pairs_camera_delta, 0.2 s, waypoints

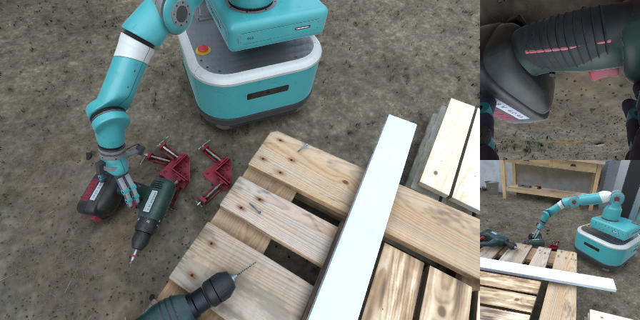R -334 82 694, -20 78 59, 83 46 -33, 106, tips 0 -64 122, 10 67 121, -10 62 123. Camera 716, -2 -56 -83

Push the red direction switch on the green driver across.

position x=+2 y=+1 z=+4 rotation rx=-0.3 ry=+1.5 rz=-1.1 grip=-6 thumb thumb_x=+0 thumb_y=+1 thumb_z=+0 index index_x=+0 index_y=-16 index_z=+6
